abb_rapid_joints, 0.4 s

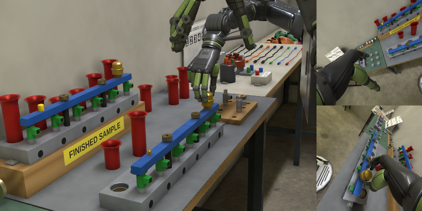R joints 109 60 -106 129 100 -46 -5, 360 -114 155, 1 2 -100, 32 95 2, 45, tips 15 17 124, 24 76 126, 6 77 125, -10 42 63, -22 40 57. L joints 123 86 -58 118 104 -114 35, 281 382 396, 0 0 -100, -100 0 0, 96, tips 15 12 123, 21 -106 124, 4 -106 125, -13 -107 122, -28 -104 102. Torso joints 415. Base. Camera 197 1100 519, 24 -92 -30, -97 -24 -4
T_ROB_R: MoveAbsJ [108.9,59.9,-106.4,129.3,99.9,-46.1,-4.7], vmax, fine, tool0;
T_ROB_R: g_MoveTo 44.8;
T_ROB_R: Set_thumb [14.8,16.6,124.0];
T_ROB_R: Set_index [24.0,76.1,125.8];
T_ROB_R: Set_middle [6.2,76.8,125.4];
T_ROB_R: Set_ring [-10.0,41.6,63.0];
T_ROB_R: Set_little [-22.1,39.9,57.1];
T_ROB_L: MoveAbsJ [122.6,85.5,-58.1,118.1,103.5,-114.3,35.4], vmax, fine, tool0;
T_ROB_L: g_MoveTo 96.0;
T_ROB_L: Set_thumb [15.1,12.0,123.1];
T_ROB_L: Set_index [21.1,-105.7,124.2];
T_ROB_L: Set_middle [4.0,-106.2,125.3];
T_ROB_L: Set_ring [-12.5,-106.9,121.5];
T_ROB_L: Set_little [-28.1,-104.4,102.2];
Set_torso [415.5];
Set_base [0.0,0.0,0.0];

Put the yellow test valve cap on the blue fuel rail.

T_ROB_R: MoveAbsJ [112.0,60.5,-102.5,127.9,106.2,-50.8,-6.4], vmax, fine, tool0;
T_ROB_R: g_MoveTo 44.5;
T_ROB_R: Set_thumb [14.7,16.8,124.0];
T_ROB_R: Set_index [23.7,76.3,125.3];
T_ROB_R: Set_middle [6.0,76.6,125.4];
T_ROB_R: Set_ring [-10.0,40.8,64.9];
T_ROB_R: Set_little [-21.7,39.6,58.6];
